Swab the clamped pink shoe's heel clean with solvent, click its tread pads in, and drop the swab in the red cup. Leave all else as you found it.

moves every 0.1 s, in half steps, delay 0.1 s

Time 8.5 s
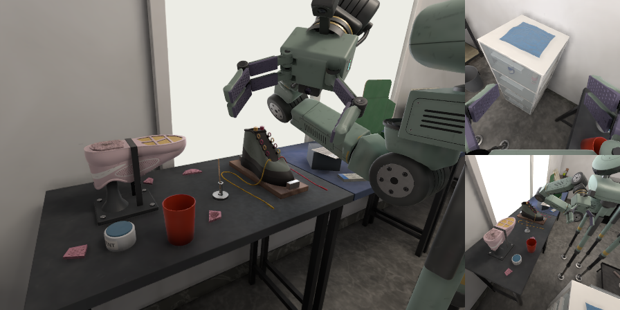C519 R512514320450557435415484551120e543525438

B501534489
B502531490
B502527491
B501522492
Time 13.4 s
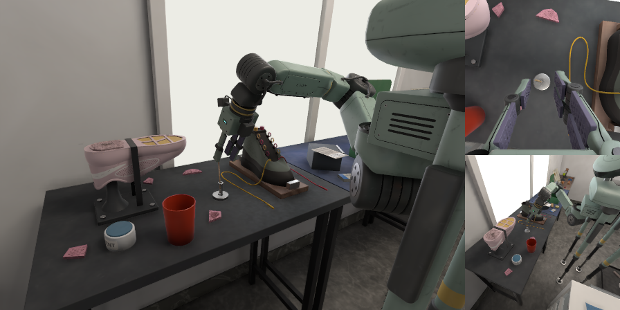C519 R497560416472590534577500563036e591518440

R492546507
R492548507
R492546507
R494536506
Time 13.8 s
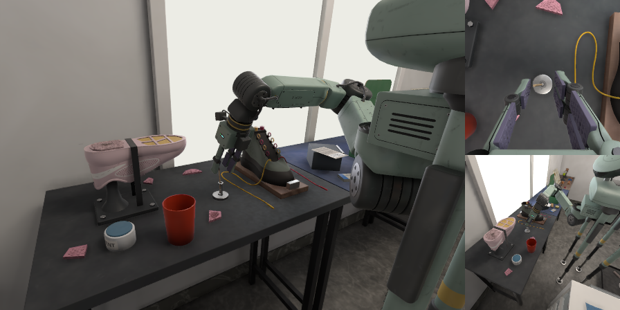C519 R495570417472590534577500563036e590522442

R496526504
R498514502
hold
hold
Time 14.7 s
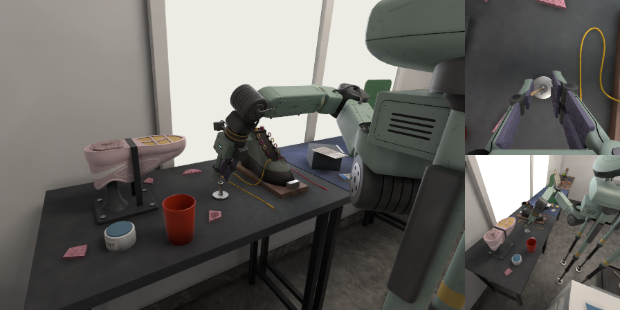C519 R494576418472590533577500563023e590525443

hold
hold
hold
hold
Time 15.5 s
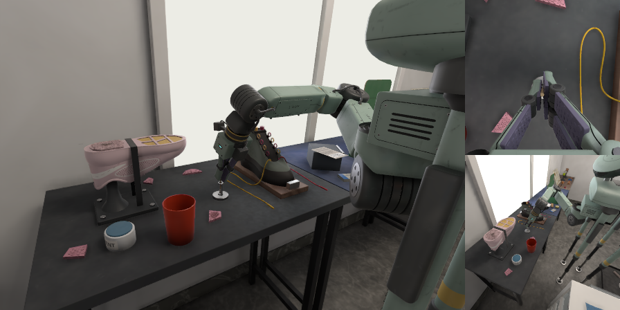C519 R494576418472590533577500563001e590525443

hold
R500478500
R500454500
R500438500
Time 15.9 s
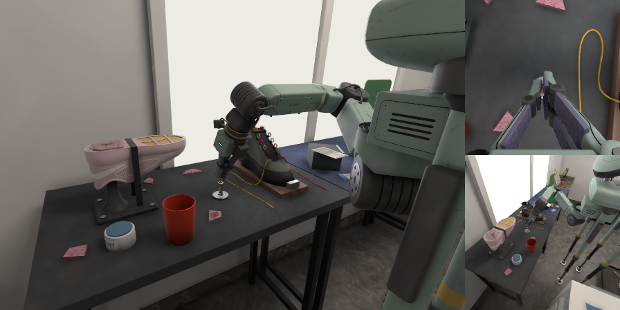C519 R494574419472590534577500563001e590524442

R496434496500496498500
R480444479498486496500e474484498
R461462461498478496500
R443484442498472496500
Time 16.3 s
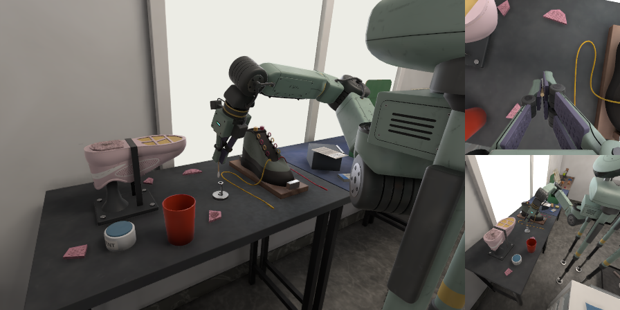C519 R491560416472591530573500569001e588519441

R430500429498470498500
R426506425498472498500
R426508423498470498500
R426506423498470500500e407510491
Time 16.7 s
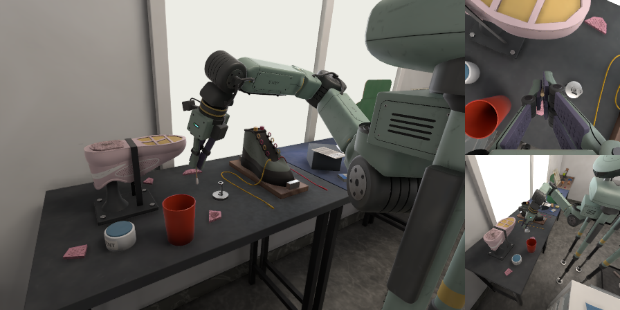C519 R476560400469592523556499583001e570516440

R424504424498468502500e397538494
R424504425498470502500e401538487
R422504426498470502500e408520475
R422502426500470502500e417506468
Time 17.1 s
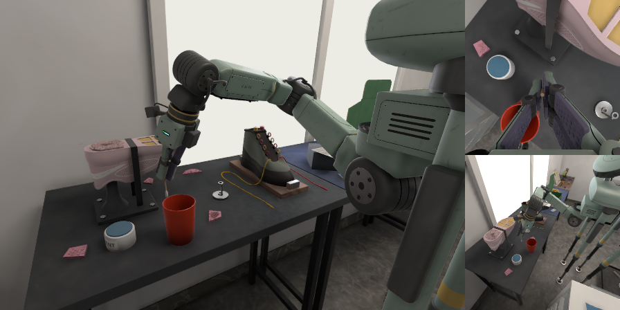C519 R460561383464592514536500593001e548521438

R424500425500470504500e423506464
R431508433500470504500
R442518444500472504500
R463524467500480504500
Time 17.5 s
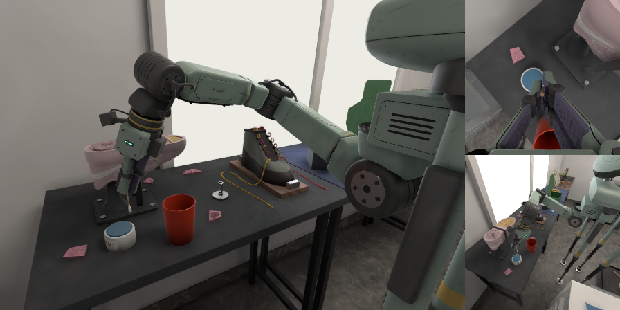C519 R444562368461592506513500599001e530522430

R485528487498490504500
R496526498498496502500
R500522502
hold
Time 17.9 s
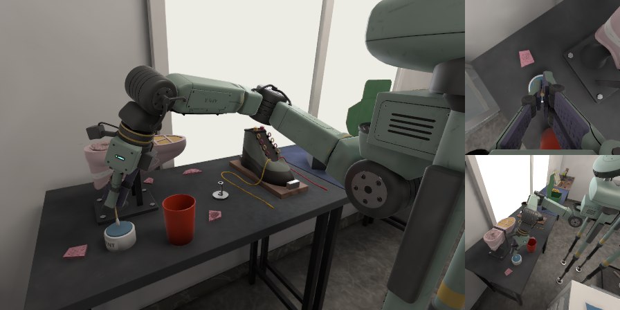C519 R440568365459591502506500600001e526526429

hold
R500482500
R498456502
R497430510500504500500
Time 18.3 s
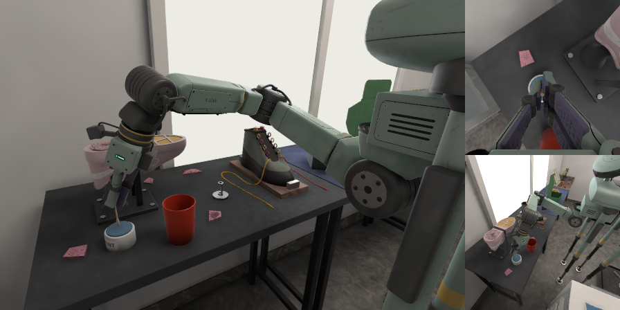C519 R440566365459591502506500600001e526526429

R494416521500506500500
R488414533500506498500
R485416541500506498500
R482414548500506500500
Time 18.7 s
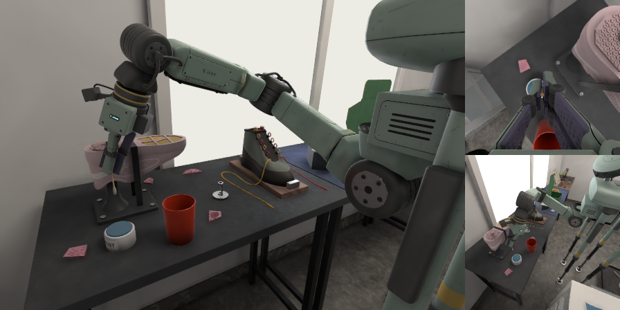C519 R438548371460592503510501599001e528518426

R482420550500506500500e499474486
R478426556502508500500
R473430562502508502500
R469450571504508502500
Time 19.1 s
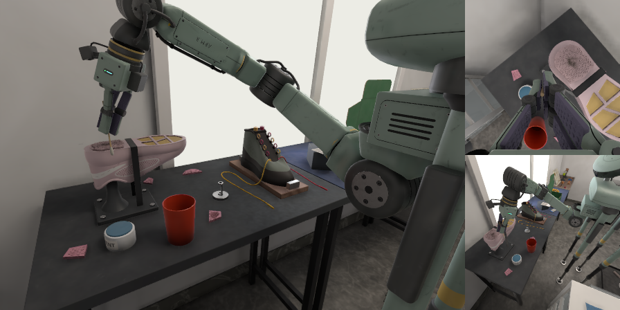C519 R434530382461592505515501599001e528512423

R464472581506510504500
R462498579508510505500
R463514573508508505500
R476526548508506503500
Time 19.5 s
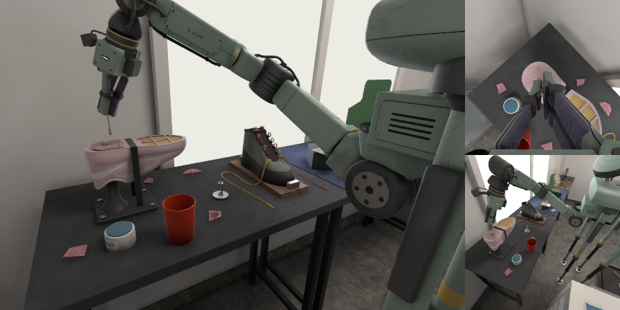C519 R426525399459591512522497598001e527509421

R490530523506504502500
R497520508504502502500
hold
hold
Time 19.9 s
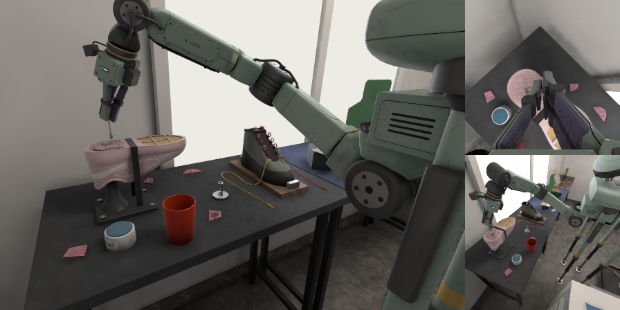C519 R424530404458590516524494597001e527511422

hold
R502506498
R502514494500500502500
R496512472492500505500
R485506435478500506500
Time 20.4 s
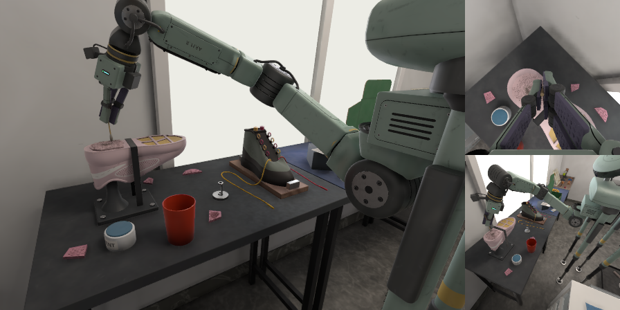C519 R424531403457589516524494597001e528512423

R486504449
R504504522506500498500
R509506537
R494508476490500503500
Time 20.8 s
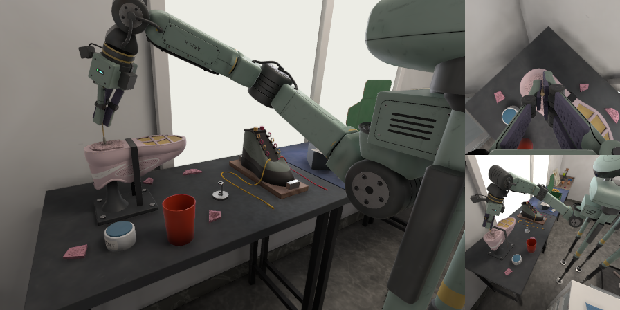C519 R423531400457589513524498597001e527512422

R489508465
R502506522508500497500
R505506534
R492508477490500501500
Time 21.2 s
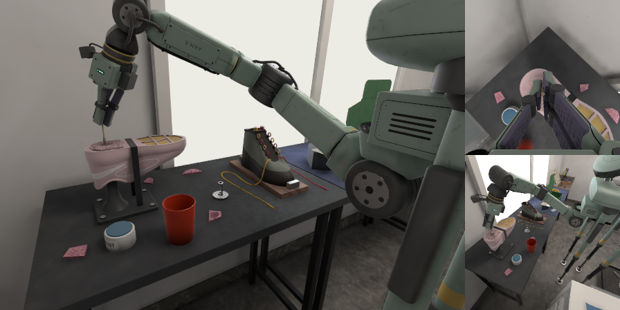C519 R423531400456589513525498597001e527512422

R489506467
R504506524508500497500
R507506534
R492508477490500503500
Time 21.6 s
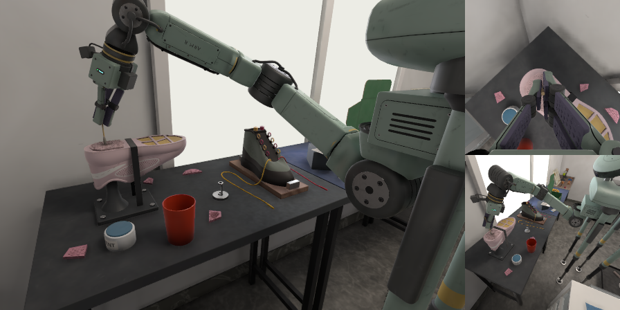C519 R423531400457589513525498597001e527512422

R489508467
R504508522508498497500
R505508534
R492508479490502501500
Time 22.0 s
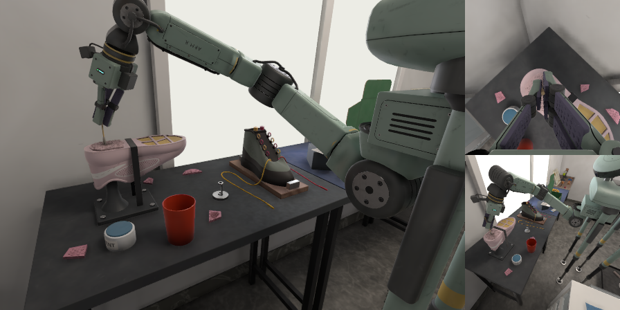C519 R423531399456589512524498597001e527512423

R489508467490502501500
R502506522510498497500
R505508534
R492508479490502503500
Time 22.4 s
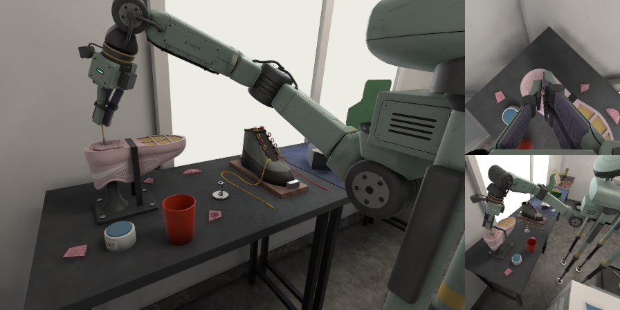C519 R423531400456589513524498597001e527512422

R489508467490502501500
R504506522510498495500
R507506536510500497500
R492508479488500503500
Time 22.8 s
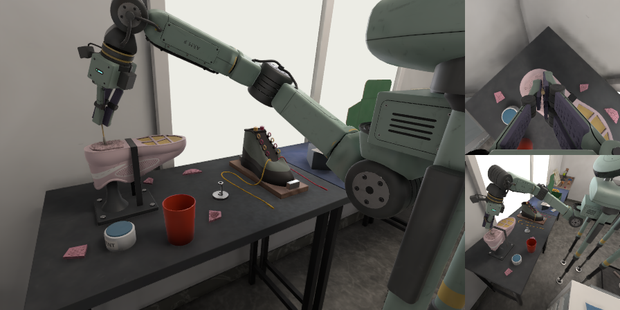C519 R423531400457589513524497597001e526511422

R489508465490500503500
R502508520510500497500
R505508534
R493508481490500501500
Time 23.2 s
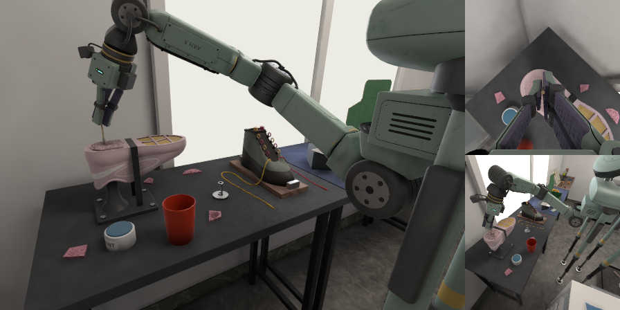C519 R422531398456589512524499597001e527511422

R489508467
R504506522510500497500
R507508534510500497500
R492508479490500503500
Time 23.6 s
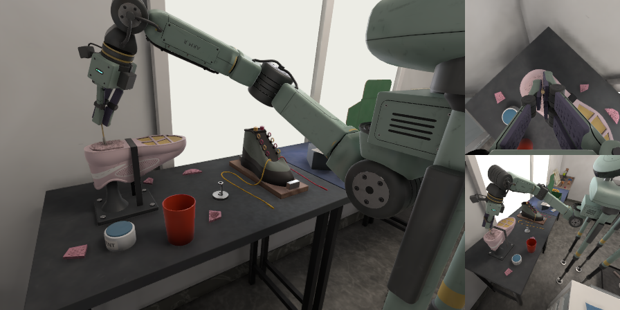C519 R423531400457589513524497597001e527511422

R489508465
R504508522510500497500
R507508534510500497500
R493508481490500501500
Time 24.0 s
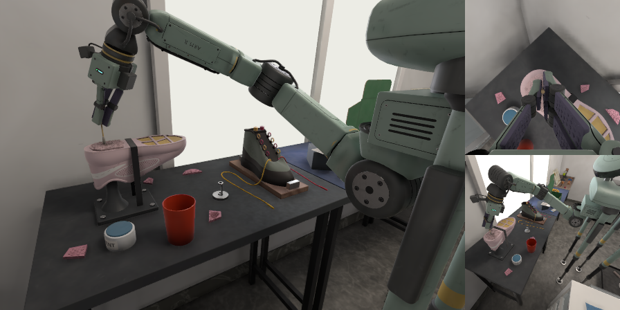C519 R423531400456589513524498597001e527511422

R489508467490500501500
R502508522510500497500
R505508534
R492510479490500501500
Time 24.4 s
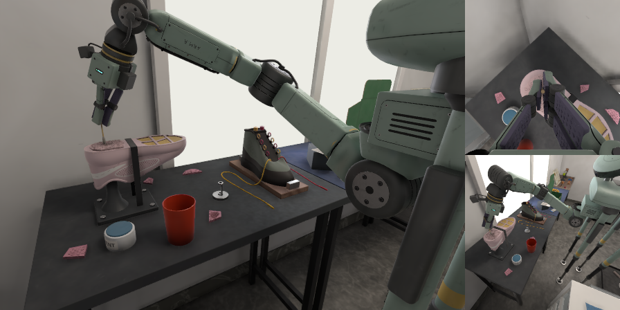C519 R423531400456589513524498597001e527511422

R489508465490500501500
R503508520510500497500
R512508555518500495500
R509508543
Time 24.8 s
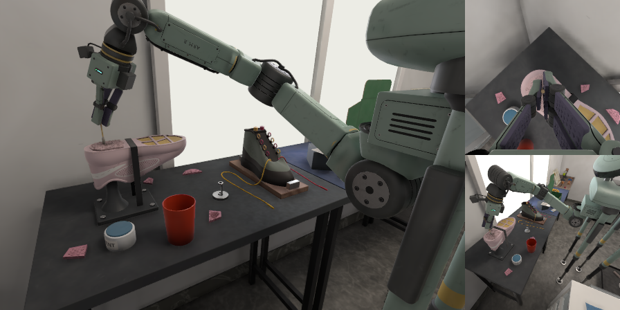C519 R423531400457589513524497597001e527511422

hold
hold
R498508498500500502500
R491508465491500509500
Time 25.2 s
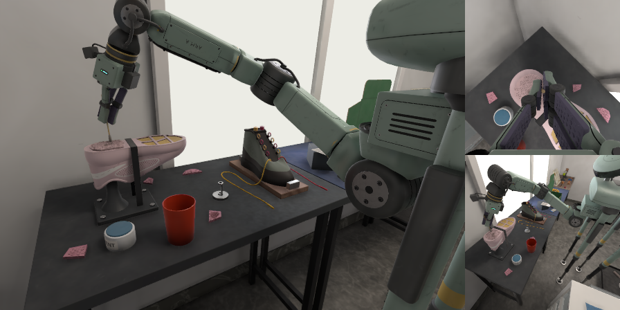C519 R423531403457589515524495597001e528511422

R489506437483500513500
R498506480497500508500
R511506541512500499500
R501506514500500500500
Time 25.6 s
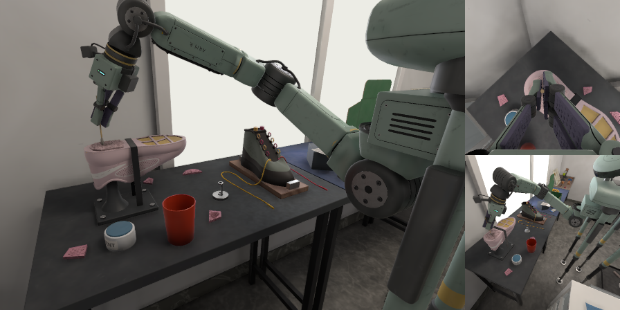C519 R423531398452587513524499597001e529511424

R487508459486500503500
R493508486498500500500
R507506540514498497500
R501506514500500500500
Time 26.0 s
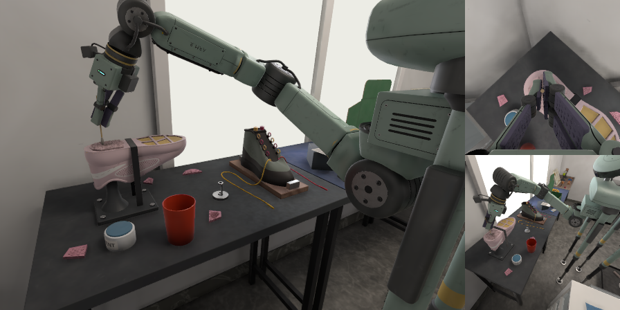C519 R423531398451586513524499597001e529511424

R489508461486500503500
R495506484498500498500
R507506538514500495500
R501508512502500500500
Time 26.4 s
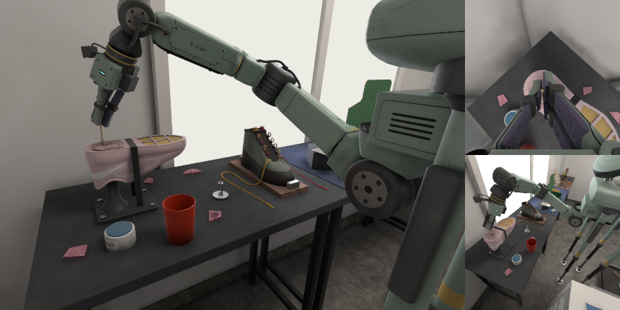C519 R423531398452587513524499597001e529511424

R489508461486500503500
R493506486498500500500
R507506540514500495500
R501508512502500500500
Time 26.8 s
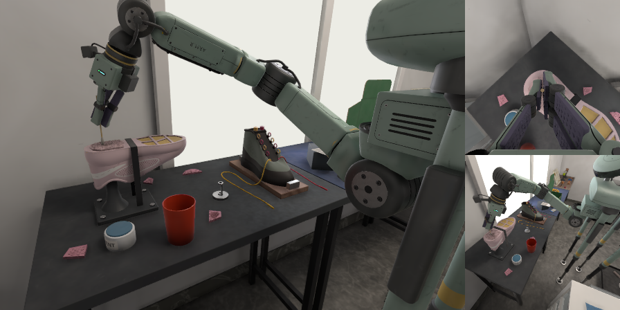C519 R423531398452587513524499597001e529511424

R487508459484500503500
R493508484498500500500
R507508544516500495500
R512506555
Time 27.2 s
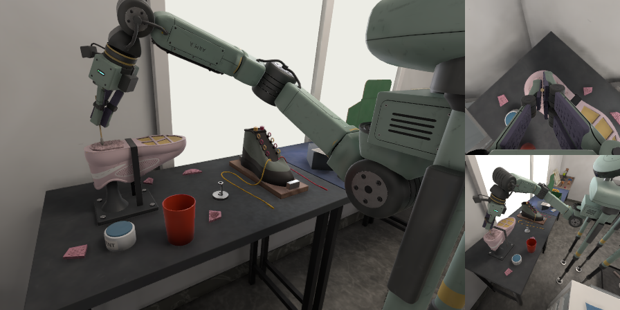C519 R423531398452586513524499597001e529511424

R504506528506500498500
hold
hold
R500506502
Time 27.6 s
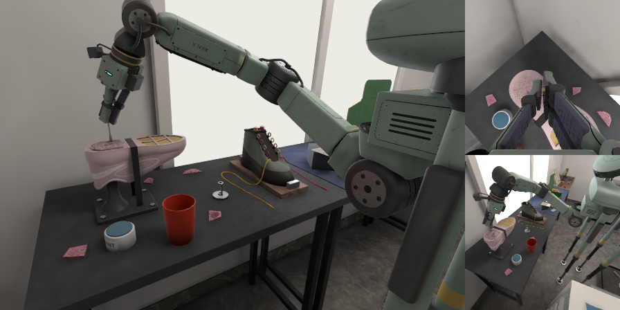C519 R424531403453587516524495597001e531510425

R508504501
R516502493500502500500
R505508458488500503500
R491510432480500503500
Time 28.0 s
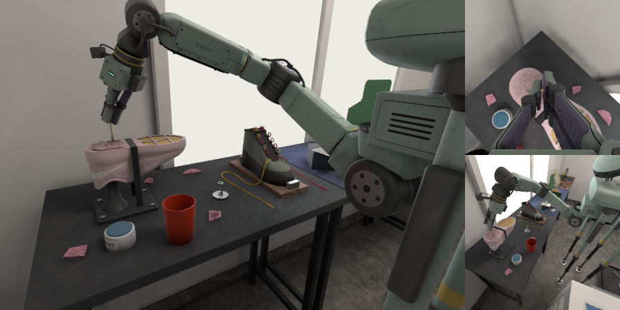C519 R426531402452586517525495597001e533510425

R494508476492498499500
R507510538514500495500
R501510514502500500500
R489510465488500503500
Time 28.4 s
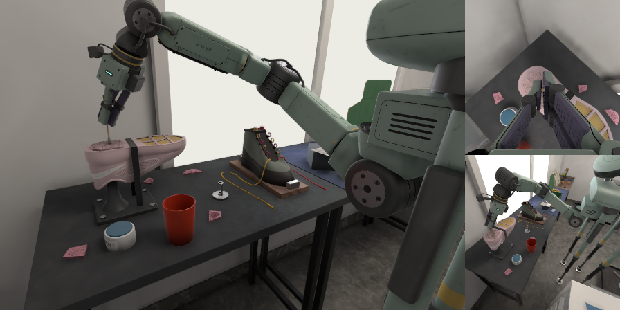C519 R426531398451586513524499597001e532510425

R493508486498500498500
R507508536512500495500
R501508512502500500500
R489508465488500503500
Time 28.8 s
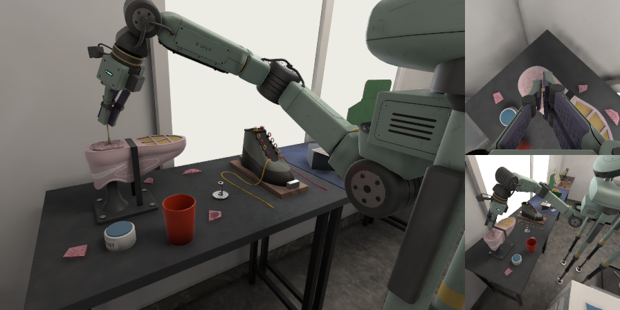C519 R426531399451586513524499597001e532510425

R493508486498500498500
R507508538514500495500
R501508514502500500500
R489508463486500503500
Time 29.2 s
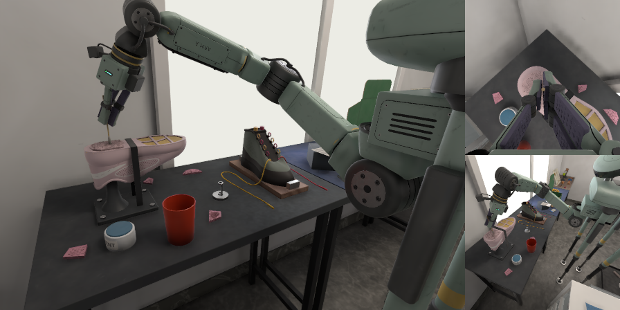C519 R426531399452587514524498597001e532510425

R493508486498500500500
R507508538514500497500
R501510512502500500500
R489510461486500503500
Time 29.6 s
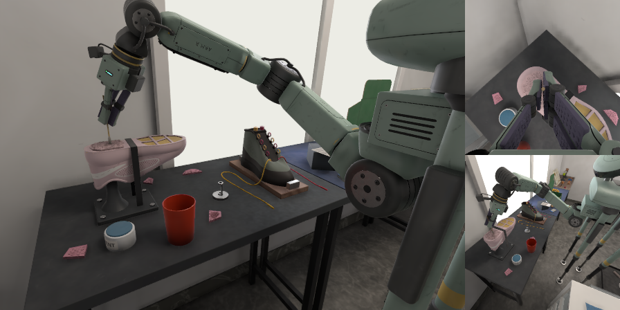C519 R426531400451586514524498597001e533510425

R495508486498500498500
R507508538512500495500
R499510512502500500500
R487508463488500503500
